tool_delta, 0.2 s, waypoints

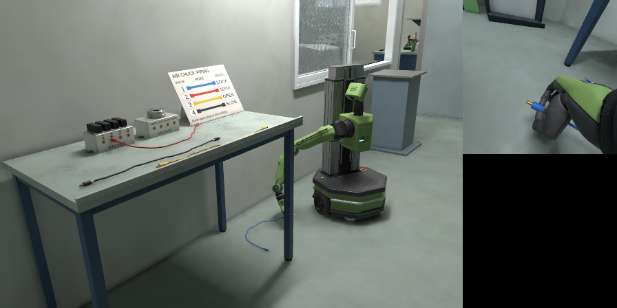R 354 1275 2333, 32 94 8, 3 7 -100, 3, tips 18 34 106, 19 59 108, 6 44 63, -10 42 56. Base. Camera 1343, -1 32 95, 100 4 0

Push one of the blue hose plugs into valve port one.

R517497450500500500497t501506498i501494497m500500500r500499501 B500500500
